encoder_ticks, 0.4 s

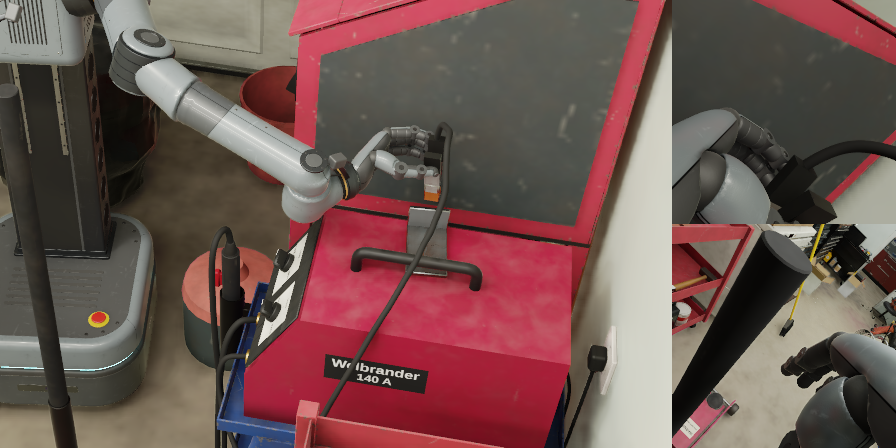R joints 102 35 -55 73 -113 96 -125, 586 61 1146, 0 0 -100, 100 0 0, 96, tips 17 -13 122, 29 106 124, 6 107 125, -18 107 121. L joints 92 28 125 54 -25 62 7, 462 770 1043, 9 99 -4, 98 -10 -15, 37, tips 15 -18 124, 26 -73 125, 6 -70 125, -14 -67 122. Torso joints 561. Camera 1878 533 2215, -73 5 -68, 1 100 6
3209,2446,1428,2879,765,3142,627,96,17,-13,122,29,106,124,6,107,125,-18,107,121,3097,2366,3471,2660,1761,2751,2124,37,15,-18,124,26,-73,125,6,-70,125,-14,-67,122,561

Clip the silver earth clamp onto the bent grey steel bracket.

3209,2448,1428,2882,766,3143,628,96,17,-13,122,29,106,124,6,107,125,-18,107,121,3056,2456,3471,2481,1847,2902,2076,22,25,-56,111,24,-53,119,6,-58,120,-14,-63,120,561
